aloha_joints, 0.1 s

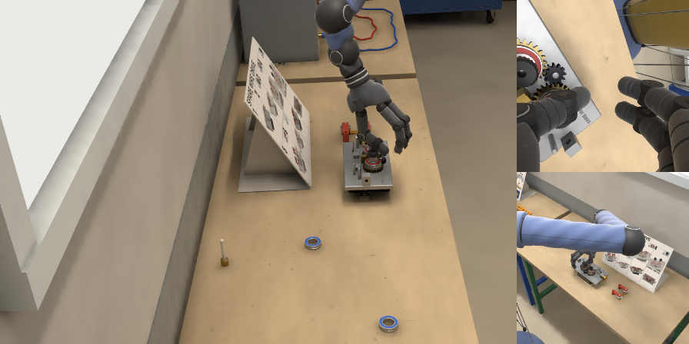R joints 80 56 -107 111 -69 14 -1, 524 -286 122, -39 29 -87, -71 52 48, 28, tips 0 -25 176, 15 26 178, -15 25 178. Torso joints 929. Base. Camera 829 1416 1124, 2 -85 -52, -100 3 -8
[1.388, 0.984, -1.860, 1.932, -1.200, 0.252, -0.023, 0.18, 0.000, -0.025, 0.176, 0.015, 0.026, 0.178, -0.015, 0.025, 0.178, 0.929, 0.000, 0.000, 0.000]

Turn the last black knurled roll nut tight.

[1.377, 0.951, -1.848, 1.936, -1.193, 0.249, 0.006, 0.17, 0.000, -0.023, 0.175, 0.015, 0.025, 0.178, -0.015, 0.025, 0.179, 0.929, 0.000, 0.000, 0.000]
